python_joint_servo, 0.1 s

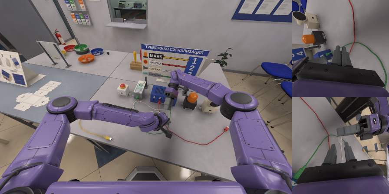R joints 92 25 71 59 90 138 118, 480 -136 950, -74 28 -61, -35 61 71, 28. L joints 85 22 78 118 28 56 -50, 403 -131 914, 35 -61 -71, -35 61 -71, 7. Torso joints 742. Base. Head 0 49. Camera 129 0 1455, 66 0 -75, 0 -100 0
right.servo_j([1.602, 0.437, 1.242, 1.034, 1.572, 2.409, 2.067])
right.gripper.move(0.028)
left.servo_j([1.478, 0.375, 1.359, 2.064, 0.489, 0.975, -0.872])
left.gripper.move(0.007)
torso.move(0.742)
base.move(0.000, 0.000, 0.000)
head.move(0.000, 0.851)

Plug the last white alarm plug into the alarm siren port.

right.servo_j([1.552, 0.500, 1.299, 1.162, 1.605, 2.288, 2.213])
left.servo_j([1.478, 0.375, 1.359, 2.065, 0.484, 0.980, -0.867])
left.gripper.move(0.000)
head.move(0.001, 0.850)
